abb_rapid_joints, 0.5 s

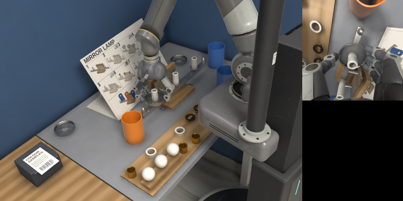R joints -14 20 3 133 -10 31 -13, 434 113 103, 2 1 -100, 92 40 2, 83, tips 0 -54 176, 30 43 178, 0 52 178, -30 44 178. Torso joints 814. Base. Camera -428 796 948, 62 -48 -62, -66 -74 -9
MoveAbsJ [-13.9,20.0,3.2,132.5,-10.0,30.8,-12.6], vmax, fine, tool0;
g_MoveTo 82.7;
Set_thumb [0.0,-53.9,175.6];
Set_index [30.3,42.7,178.0];
Set_middle [0.0,52.1,178.1];
Set_ring [-30.3,43.5,177.6];
Set_torso [813.7];
Set_base [0.0,0.0,0.0];

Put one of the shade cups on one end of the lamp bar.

MoveAbsJ [-13.6,16.2,3.5,132.2,-10.9,35.6,-14.2], vmax, fine, tool0;
g_MoveTo 94.3;
Set_thumb [0.0,-60.9,175.7];
Set_index [30.3,51.8,178.1];
Set_middle [0.0,59.4,178.2];
Set_ring [-30.3,52.5,177.7];
Set_base [0.1,0.0,0.0];
